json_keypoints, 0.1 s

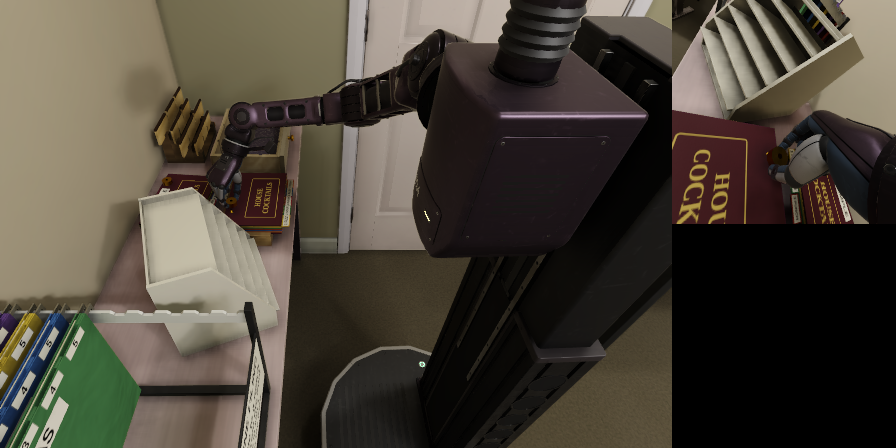R 467 -344 828, 0 0 -100, 60 80 0, 10, tips 12 23 104, 14 55 105, 6 37 56, -8 33 50, -18 33 45. Base. Camera 269 384 1466, -6 -71 -70, -100 5 3
{"arm": {"points": [466.8, -343.6, 948.5, 457.9, -355.6, 828.4, 476.1, -331.4, 828.5], "thumb": [12.3, 22.9, 104.1], "index": [13.5, 55.0, 105.0], "middle": [5.6, 36.5, 55.7], "ring": [-8.1, 33.3, 50.0], "little": [-17.7, 32.9, 44.9]}, "base": [0.0, 0.0, 0.000]}

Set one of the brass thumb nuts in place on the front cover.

{"arm": {"points": [467.7, -333.4, 947.9, 461.8, -341.2, 827.9, 473.8, -325.2, 827.9], "thumb": [14.3, 39.7, 99.0], "index": [14.8, 39.3, 99.7], "middle": [5.6, 36.5, 54.4], "ring": [-8.2, 33.4, 48.9], "little": [-17.6, 32.9, 43.9]}}
